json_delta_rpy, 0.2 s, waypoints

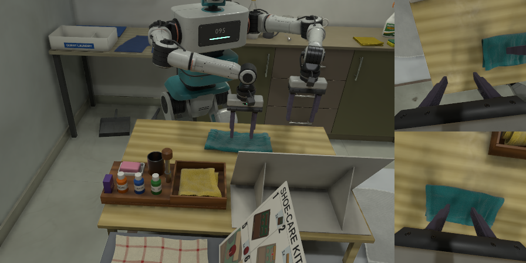R 520 -81 50, 0 1 -100, -48 -88 -1, 64. L 579 143 108, 0 0 -100, -49 -87 0, 80. Base. Camera 1443 -703 809, -75 35 -56, 41 91 2

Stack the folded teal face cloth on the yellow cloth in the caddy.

{"right": {"position": {"x": -2.3, "y": 0.1, "z": -5.0}, "rotation": {"roll": -0.7, "pitch": -0.3, "yaw": -0.5}}, "left": {"position": {"x": 0.0, "y": -0.3, "z": -0.2}}}
